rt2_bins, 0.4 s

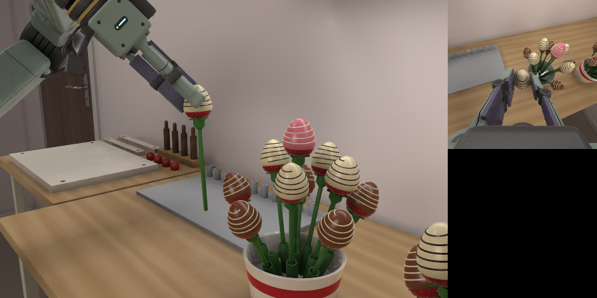R 561 -297 292, 65 -27 -71, -33 -94 6, 31. Base. Camera 241 -784 358, 60 76 -24, 78 -62 -1

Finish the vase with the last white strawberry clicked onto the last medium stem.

0 113 90 116 124 111 107 199 128 128 128
